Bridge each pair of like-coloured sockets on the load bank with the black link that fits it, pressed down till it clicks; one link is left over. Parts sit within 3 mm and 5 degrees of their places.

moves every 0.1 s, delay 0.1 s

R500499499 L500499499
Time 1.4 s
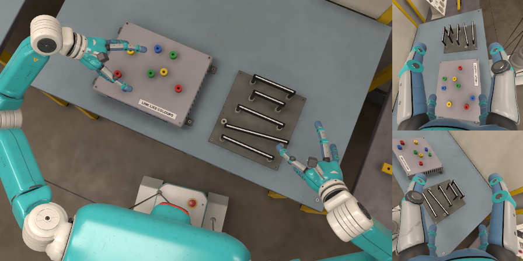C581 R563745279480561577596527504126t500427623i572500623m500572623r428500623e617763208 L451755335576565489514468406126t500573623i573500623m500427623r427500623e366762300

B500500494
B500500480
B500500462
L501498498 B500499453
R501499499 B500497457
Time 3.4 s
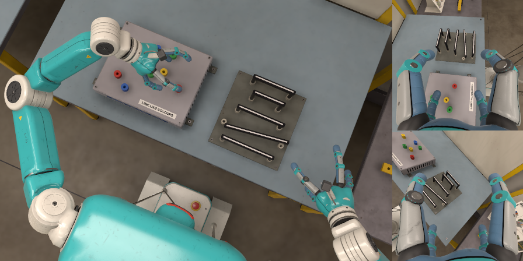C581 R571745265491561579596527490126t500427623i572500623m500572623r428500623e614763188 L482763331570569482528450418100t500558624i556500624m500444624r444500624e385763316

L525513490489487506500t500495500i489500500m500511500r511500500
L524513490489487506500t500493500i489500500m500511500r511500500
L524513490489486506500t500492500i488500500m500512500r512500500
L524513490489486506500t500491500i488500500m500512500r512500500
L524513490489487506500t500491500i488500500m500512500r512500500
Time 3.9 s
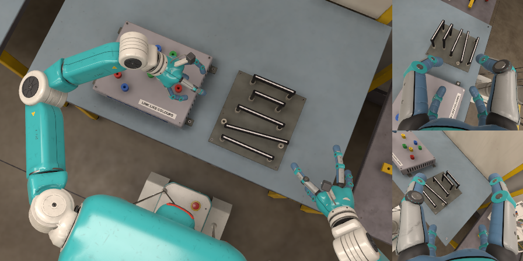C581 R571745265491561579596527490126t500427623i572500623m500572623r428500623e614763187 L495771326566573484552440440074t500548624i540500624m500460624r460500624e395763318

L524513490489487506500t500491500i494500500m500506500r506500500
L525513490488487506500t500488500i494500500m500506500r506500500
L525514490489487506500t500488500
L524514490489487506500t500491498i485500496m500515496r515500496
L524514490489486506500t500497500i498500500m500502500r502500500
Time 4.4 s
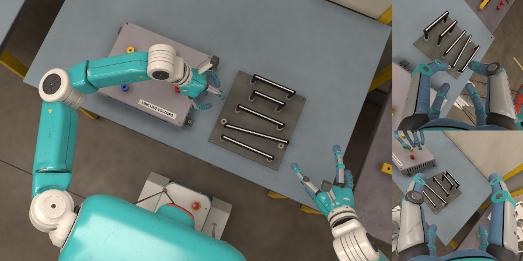C581 R571745265491561579596527490126t500427623i572500623m500572623r428500623e614763187 L509780320561578483571437468048t500531624i530500624m500470624r470500624e407763319

L524513490489486506500t500498500i501500500m500499500r499500500
L524514490489487506500
L525515490489487506500t500499500
L525514490489487506500
L524514490489487506500
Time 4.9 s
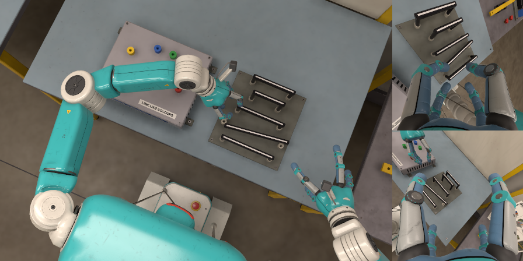C581 R571745265491561579596527490126t500427623i572500623m500572623r428500623e614763187 L522788315556581480582443501043t500529623i528500623m500472623r472500623e421764318

L524515490489487506500
L524516491489487506500
L524516491489487506500
L524516490489487506500
L524517490489487506500
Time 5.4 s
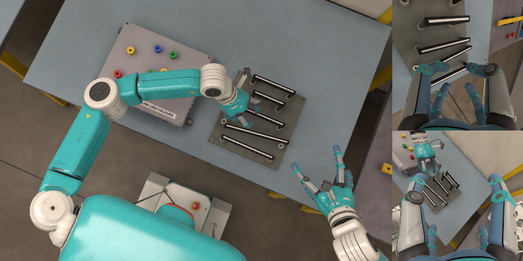C581 R571745265491561579596527490126t500427623i572500623m500572623r428500623e614763187 L537799309551583475584459536043t500529623i528500623m500472623r472500623e439767312

L523519491489487506500
L520521492490487505500
L517520493492489504500
L509513496495494503500
hold
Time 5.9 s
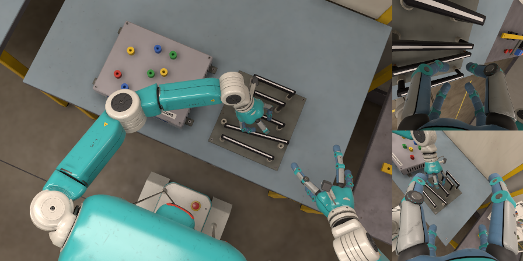C581 R571745265491561579596527490126t500427623i572500623m500572623r428500623e614763187 L546809305548583471578474557043t500529623i528500623m500472623r472500623e448770306

hold
hold
hold
L500498499
L500497499
hold
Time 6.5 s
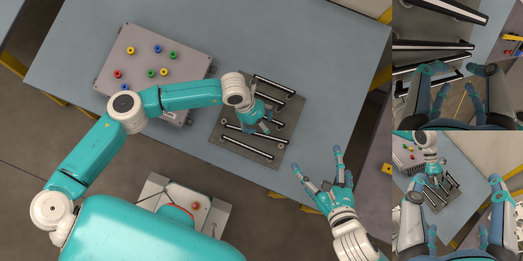C581 R571745265491561579596527490126t500427623i572500623m500572623r428500623e614763187 L546809305548583471578475557043t500529623i528500623m500472623r472500623e450770306

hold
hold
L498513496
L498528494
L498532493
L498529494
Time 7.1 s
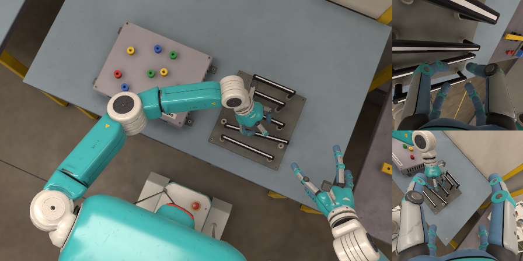C581 R571745265491561579596527490126t500427623i572500623m500572623r428500623e614763187 L546815304548583471578475557043t500529623i528500623m500472623r472500623e449773305

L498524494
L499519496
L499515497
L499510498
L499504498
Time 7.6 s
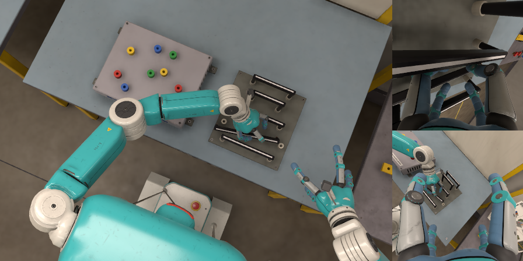C581 R571745265491561579596527490126t500427623i572500623m500572623r428500623e614763187 L545828302548583471578475557044t500529623i528500623m500471623r472500623e448780303

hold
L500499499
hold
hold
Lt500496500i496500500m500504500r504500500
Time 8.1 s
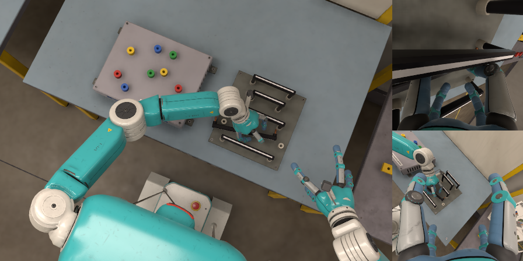C581 R571745265491561579596527490126t500427623i572500623m500572623r428500623e614763187 L545830301548583471578475557044t500529623i528500623m500471623r472500623e448781302

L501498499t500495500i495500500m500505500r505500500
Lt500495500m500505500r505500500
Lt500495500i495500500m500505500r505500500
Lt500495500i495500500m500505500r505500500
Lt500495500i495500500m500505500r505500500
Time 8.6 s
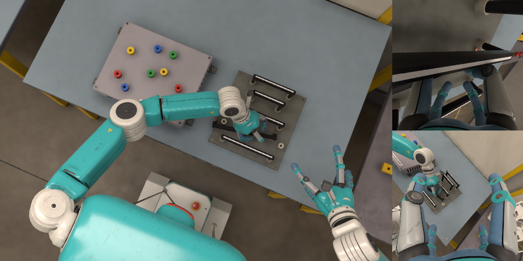C581 R571745265491561579596527490126t500427623i572500623m500572623r428500623e614763187 L546830301548583471578475557033t500523623i524500623m500476623r477500623e449781302

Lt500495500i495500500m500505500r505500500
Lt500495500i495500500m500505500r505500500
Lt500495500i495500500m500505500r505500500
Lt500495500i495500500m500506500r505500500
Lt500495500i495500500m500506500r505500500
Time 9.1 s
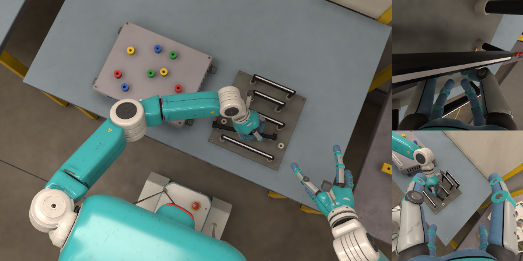C581 R571745265491561579596527490126t500427623i572500623m500572623r428500623e614763187 L546830301548583471578475557019t500515623i517500623m500483623r483500623e449781302

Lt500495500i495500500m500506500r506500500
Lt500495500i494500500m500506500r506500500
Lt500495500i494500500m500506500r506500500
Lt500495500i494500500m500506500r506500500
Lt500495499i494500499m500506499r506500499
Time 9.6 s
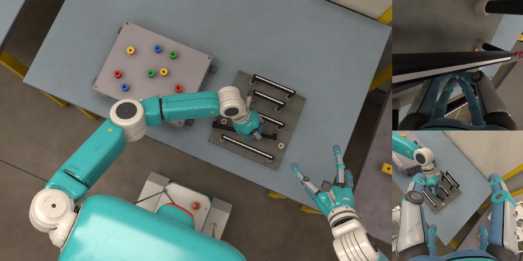C581 R571745265491561579596527490126t500427623i572500623m500572623r428500623e614763187 L546830301548583471578475557004t500508623i510500624m500491624r491500624e449781302

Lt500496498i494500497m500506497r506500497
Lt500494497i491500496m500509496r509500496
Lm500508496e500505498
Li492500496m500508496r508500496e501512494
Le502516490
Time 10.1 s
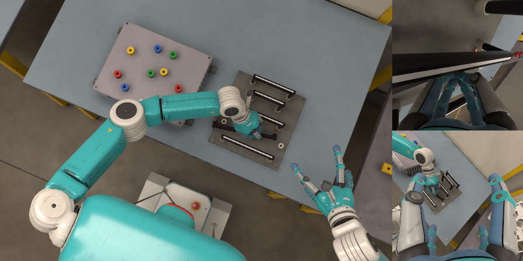C581 R571745265491561579596527490126t500427623i572500623m500572623r428500623e614763188 L546830301548583471578475557000t500506624i508500624m500493624r492500625e449783301

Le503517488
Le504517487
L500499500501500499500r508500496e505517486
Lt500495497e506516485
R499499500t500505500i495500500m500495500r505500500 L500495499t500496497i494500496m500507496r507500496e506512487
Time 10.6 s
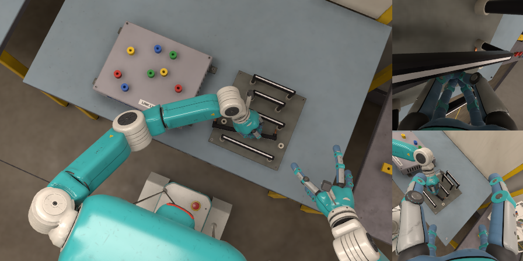C581 R571745265491561579596527490126t500427623i572500623m500572623r428500623e614763187 L546830301548583471578474557000t500506624i508500624m500493624r493500624e450790296

R499503503499499499500t500512500i488500500m500488500r512500500 L500484498t500504499i502500498m500498498r498500498e504503495
R499507507498498498500 L498472497501500500500t500518500i516500500m500483500r483500500e500496503
R498510511497497498500t500510499i490500499m500490499r510500499 L493464497506502498500t500522499i524500499m500475499r475500499e492497508
R497512513496496497500t500506500i490500500m500490500r510500500 L487463496511505495500t500522500i523500500m500477500
R496515515495495497500t500505500i489500500m500489500r511500500 L482466496514506493500i515500500
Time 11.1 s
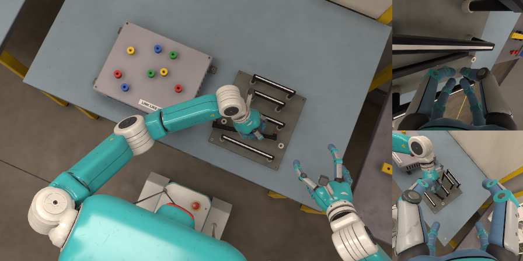C581 R571749269490564576597524493105t500441623i559500623m500559623r441500623e614763190 L544817301550583475578469554032t500524623i523500623m500478623r477500624e448792295

R496518516494495496500t500505500i488500500m500488500r512500500 L479470496515506493500t500506500i507500500
R496519517494495496500t500506500i489500500m500489500r511500500 L477472495515507493500i502500500
R495520517494494496500t500507500i489500500m500489500r511500500 L476473495516507493500
R494521517494494496500t500508500i488500500m500488500r512500500 L475474495516507492500
R494521516494494495500t500509500i488500500m500488500r512500500 L474474494516507492500
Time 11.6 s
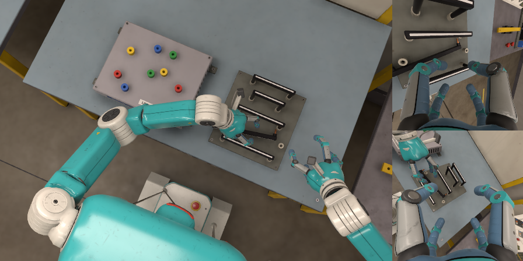C581 R569759277488572568598517500082t500449623i544500623m500544623r456500623e614764197 L533803299559580491577447534052t500533623i533500623m500468623r467500623e438794301

R494520515494494495500t500509500i488500500m500488500r512500500 L473475493515507493500e477504507
R493521514494494496500t500511500i495500500m500495500r505500500 L472475493515507493500
R493521514494494496500t500512500i494500500m500494500r506500500 L471475492516507493500
R492521513494494495500t500512500 L470475492516506492500
R492522511494494495500t500504498i490500497m500490497r510500497 L470476491515506492500
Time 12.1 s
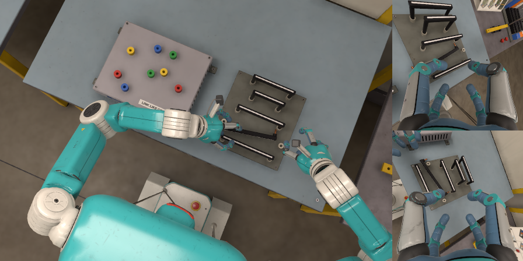C581 R566771286487581557599510509054t500464623i531500623m500531623r469500623e611767208 L519789297570571506571429506052t500533623i533500623m500468623r467500623e424795305

R492522510494494496500t500515494i475500489m500475489r525500489 L469476490516507493500
R492522510494494496500t500505499i493500498m500493498r507500498 L468476489516507493500
R492520509494495496500t500514496i486500494m500486494r514500494 L470478490514506493500
R494513505496496497500t500495503i514500505m500514505r486500505 L480486494509504495500
R497506502498498498500 L491493497504502498500
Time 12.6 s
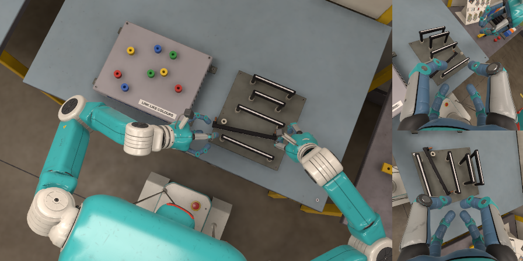C581 R562784292488588546598504519024t500478620i515500619m500515619r485500619e608770217 L502777293581556516558422477052t500533623i533500623m500468623r467500623e409794309

R498503500499499499500i514500505m500514505r486500505 L496496497502501500500
R498502501499499499500 L496496498502501499500
R498502501 L495496498502501499500
R498503500499499499500 L495496498502501499500
R498504500 L496495498502501499500
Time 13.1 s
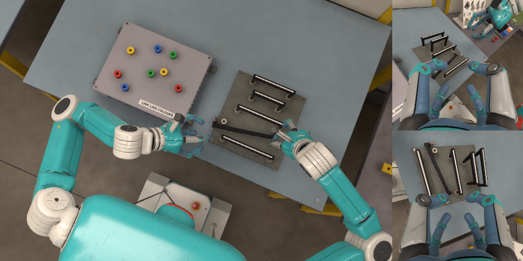C581 R561787293489590543598502522042t500472623i527500623m500527623r473500623e606771219 L498774292583553517555422470052t500533623i533500623m500468623r467500623e405793309

R498503501499499499500 L500492496505502498500e519522486
R498503501 L502488495507502497500e550549462
R499503500499499500500 L499491497e568557441
R498504500498498499500 L492499500499500500500e568546432
R494510502497497498500 L491504500498499501500e543525452
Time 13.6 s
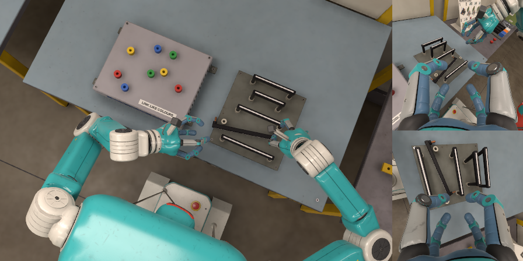C581 R560790294489591541597501524042t500472623i528500623m500528623r472500623e606772220 L497770290585549518552423464052t500533623i533500623m500467623r467500623e422809294

R491518505495495496500 L496503500499499501500e516508481
R489523505494494496500 Le503501496
R489524505494494496500
R489524502494494496500
R489523501494495496500
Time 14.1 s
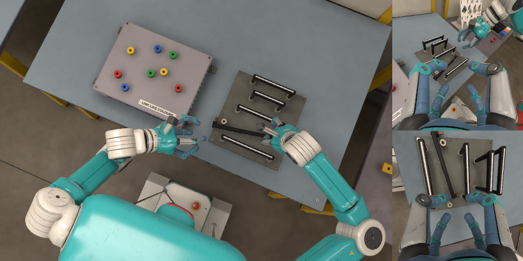C581 R556800296491595531595498532042t500472623i528500623m500528623r472500623e602775226 L495772291585550517553422466052t500533623i533500623m500467623r467500623e433816281

R491521501495495496500
R492518500496496497500
R494515499497497498500
R496512498498498498500
R498506498
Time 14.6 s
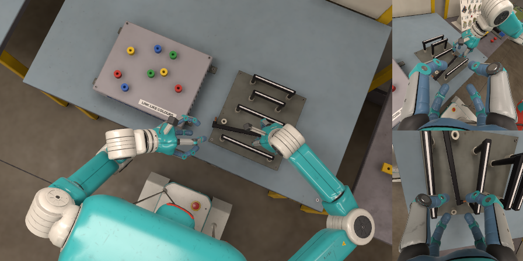C581 R551812297495598521591496540042t500472623i528500623m500528623r472500623e597779231 L495772291585550518553422466052t500533623i533500623m500467623r467500623e433816281

hold
hold
hold
hold
hold
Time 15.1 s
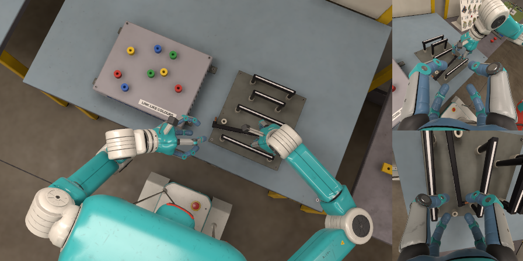C581 R551814297496598521591495541042t500472623i528500623m500528623r472500623e597779231 L495772291585550518553422466052t500533623i533500623m500467623r467500623e433816281

R500498499
R499497499
hold
hold
hold
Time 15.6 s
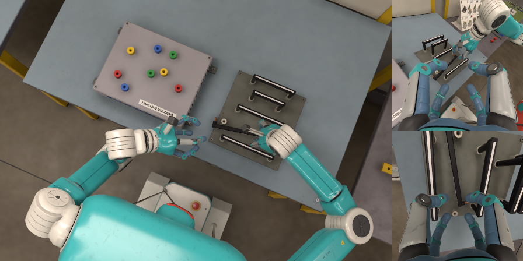C581 R551813296496598521591495541042t500472623i528500623m500528623r472500623e597779231 L495772291585550518553422466052t500533623i533500623m500467623r467500623e433816281

R502514502501500500500
R504528504502501500500
R504532504
R502528504
R500524504
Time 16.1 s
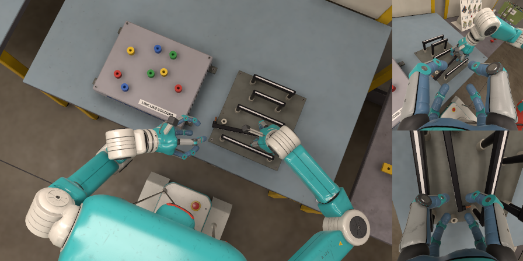C581 R552823298496597522592495540042t500472623i528500623m500528623r472500623e596784229 L495772291585550518553422466052t500533623i533500623m500467623r467500623e433816281

R500519503
R500515502
R500510501
R500504501
hold
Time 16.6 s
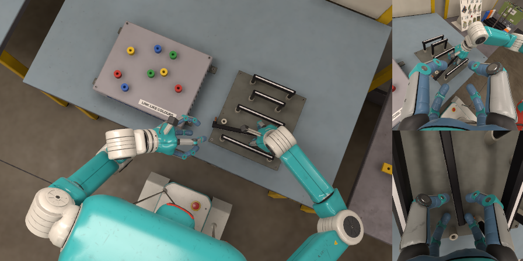C581 R553834300496597522592495540042t500472623i528500623m500528623r472500623e594789228 L495772291585550518553422466052t500533623i533500623m500467623r467500623e433816281

hold
R499500500500498501500t500504500i495500500m500495500r504500500
R499500501500496501500
R499501501500494500500t500504500
R499501500501493500500t500504500i495500500m500495500r503500501
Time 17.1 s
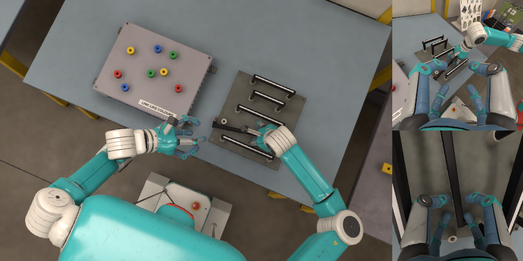C581 R552834300495597522590495543037t500475623i525500623m500525623r475500622e594789228 L495772291585550518553422466052t500533623i533500623m500467623r467500623e433816281

R500500500501494500500t500504500i495500500m500495500r503500501
R500500500500495500500t500504500i495500500m500495500r503500501
Rt500504500i495500500m500495500r503500501
R500500499t500504500i495500500m500495500r503500501
R500500499t500504500i495500500m500495500r499500501
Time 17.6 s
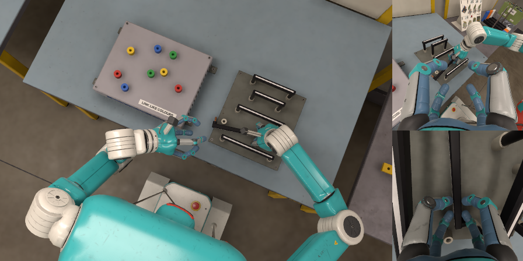C581 R552834301493597521586495551025t500480623i519500623m500519623r481500622e594788228 L495772291585550518553422466052t500533623i533500623m500467623r467500623e433816281

Rt500506498i491500496m500490496r507500497
Rt500517490i474500483m500473483r525500485
Rt500527480i462500467m500462467r537500470
Rt500529477i461500464m500461463r539500465
Rt500528478i463500466m500462465
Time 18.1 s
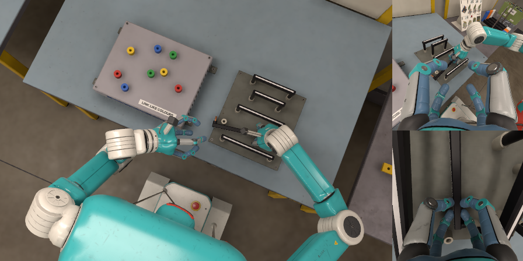C581 R552835301493597522586495551017t500484622i514500622m500514622r484500622e594788228 L495772291585550518553422466052t500533623i533500623m500467623r467500623e433816281

Rt500527479r539500465
hold
R499498499
R499492498
R499485497t500525482i465500470m500464469r537500468
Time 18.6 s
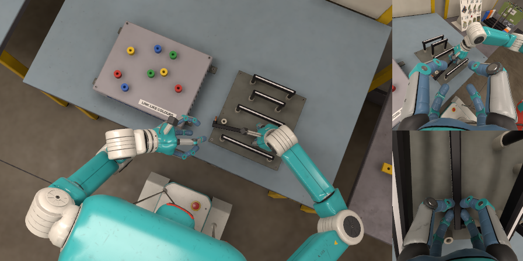C581 R552835301493597521586495551017t500485621i514500622m500514622r484500622e594788228 L495772291585550518553422466052t500533623i533500623m500467623r467500623e433816281

R499477496t500520487i471500479m499470478r531500477
R498471494499501501500t500519488i472500480m499471479r530500478
R493466494495504503500t500522485i469500476m499468475r534500473e502484509
R486464495491507505500t500525482i466500471m499465470r537500468
R482466497489509506500t500527479i463500467m499462466r539500464
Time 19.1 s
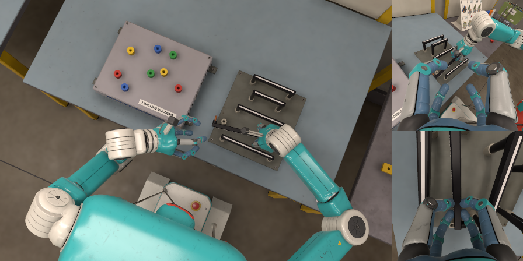C581 R551823298492598519587498549017t500484622i514500622m500514622r484500622e596783230 L495772291585550518553422466052t500533623i533500623m500467623r467500623e433816281

R480469497488510507500m499463466
R479470497488511507500m499463466e489486520
R479471497488511507500t500527480m499462466e491479519
R479471497488510507500e492477517
R479472497488510506500e492476516
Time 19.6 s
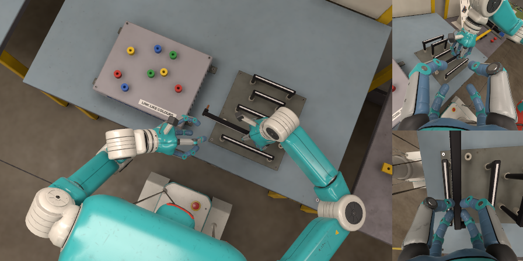C581 R540806296481598500594518530017t500485621i514500621m500514622r484500622e591775241 L495772291585550518553422466052t500533623i533500623m500467623r467500623e434816282

R479473498488510506500e492478514
R479473498488511507500m499462466r539500463e493477512
R479474498488511507500m499462465e491481512
R480475498488510507500m499462466
R482477498489509506500m499462466
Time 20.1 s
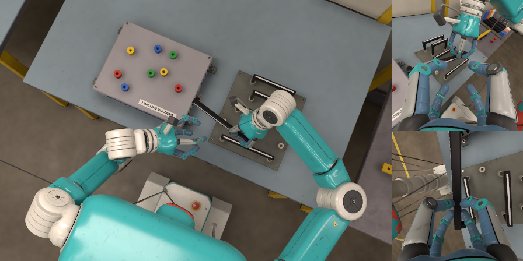C581 R528792295467593483594534505017t500485621i514500621m500514622r484500622e587763248 L495772291585550518553422466052t500533623i533500623m500467623r467500623e433816281

R485481498491507505500m499462466
R491488498496504503500i463500468m498462466
Rm498462466
Rm498462466
R500499500500500501500m498462466
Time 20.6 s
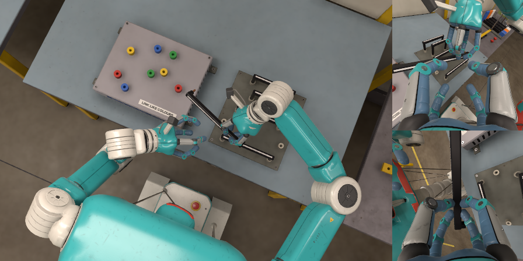C581 R521784295458588476591541491017t500485621i514500622m500514622r484500622e583761251 L495772291585550518553422466052t500533623i533500623m500467623r467500623e434816282

Rm498462466
R499498499500500500500m498462466r539500462
Rm498463466
Rm498463466 L500500500
R500499499m498463466 L507508509502500499500e480505503
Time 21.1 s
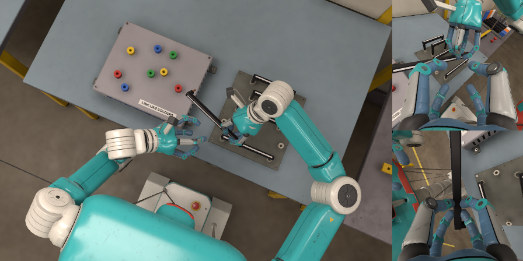C581 R521784295458587476591541490017t500485621i514500622m500514622r484500622e583761251 L495772291585550518553422466052t500533623i533500623m500467623r467500623e434816282

Rm498463466 L515517518504499498500e463507508
Rm498463466 L520523524e466506507
Rm498463466 L522522525501500499500
Rt499526480m498463466 L519517521
Rm498463466 L513512514
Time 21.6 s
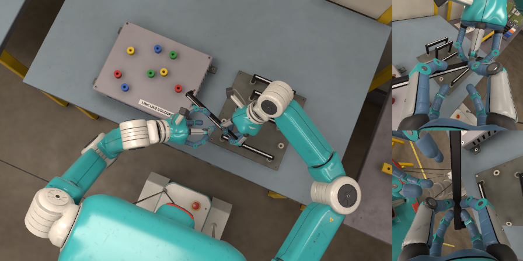C581 R521784295458587476591541490017t500485621i514500622m500514622r484500622e583761251 L505782302585548520552423463052t500533623i533500623m500467623r467500623e421818284

Rm498463466 L506506507
Rt499526481m498463466
Rt499526481m498463466 L500498499
Rt499526481i464500469m497463466r540500461
Rt499526481m497463466
Rt499526481m497463466
Rt499526480m497463466r539500461
Rt499526480m497463466 L500498498
Rt499526481m497463466
Rt499526481m497463466
